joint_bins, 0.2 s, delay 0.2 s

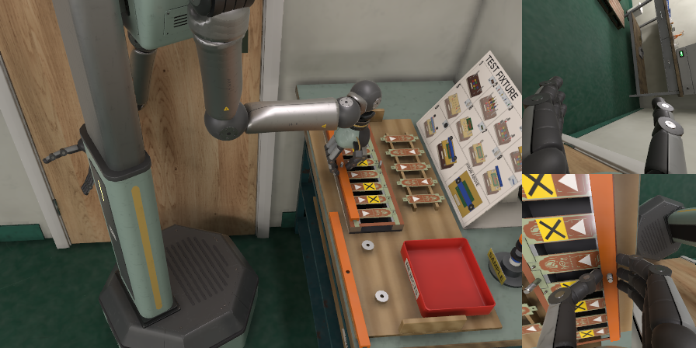R joints -1 -8 22 97 -35 -102 -140, 409 -281 835, -10 4 -99, -88 46 11, 18, tips 0 -18 144, 23 18 146, 0 18 146, -23 18 146. L joints 5 -6 120 33 58 4 -150, -218 254 655, -87 -17 -47, -50 39 77, 126, tips 0 76 145, 23 -74 147, 0 -74 147, -23 -74 147. Torso joints 903. Base. Camera -353 -1021 1845, 39 58 -71, 85 -53 3

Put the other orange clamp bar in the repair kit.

128 127 129 130 128 125 127 4 128 128 128 128 128 128 128 128 128 128 128 128 128 128 128 128 128 128 128 255 128 128 128 128 128 128 128 128 128 128 128 128 128 128 128 128
